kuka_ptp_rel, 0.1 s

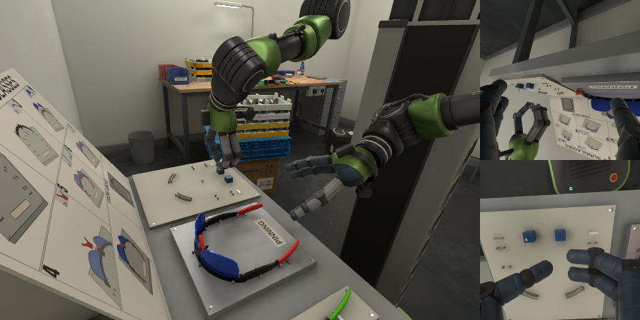R joints -11 -19 98 -37 -93 -69, 307 -244 52, 0 1 -100, 13 99 1, 15, tips 0 -17 129, 12 16 131, -12 16 131. L joints -92 -18 79 -65 -76 5, 243 -71 48, 53 -63 -57, 73 68 -6, 126, tips 0 75 145, 12 -74 147, -12 -74 147. Torso joints 793. Base. Camera 614 184 313, -59 -69 -43, -77 63 4

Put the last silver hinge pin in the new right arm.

R: PTP_REL {A1 2.49, A2 -0.62, A3 0.26, A4 0.49, A5 -0.34, A6 1.23}
R: GRIP(15.4)
